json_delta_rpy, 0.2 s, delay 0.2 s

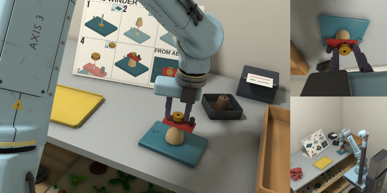R 505 -111 916, 0 0 -100, -23 97 0, 33. Base. Camera -37 -213 1287, 80 30 -52, 40 -92 7

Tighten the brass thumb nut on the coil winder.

{"arm": {"position": {"x": 4.8, "y": 5.5, "z": 5.4}, "rotation": {"roll": 0.0, "pitch": 0.0, "yaw": 25.3}}}
